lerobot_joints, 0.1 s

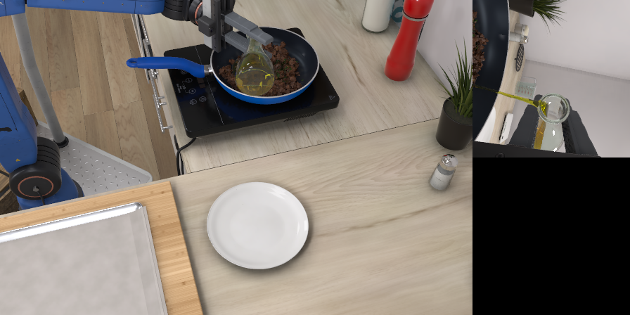R joints -44 -6 111 -101 62 15, 871 177 1101, 96 -28 4, -2 6 100, 30. Camera 1247 -604 1801, -31 55 -77, 87 49 0
{"j1.pos": -43.8, "j2.pos": -6.1, "j3.pos": 110.8, "j4.pos": -100.6, "j5.pos": 61.7, "j6.pos": 14.8, "grip.pos": 23}

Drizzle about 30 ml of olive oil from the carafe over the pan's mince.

{"j1.pos": -43.2, "j2.pos": -5.5, "j3.pos": 109.5, "j4.pos": -98.9, "j5.pos": 60.7, "j6.pos": 14.9, "grip.pos": 16}
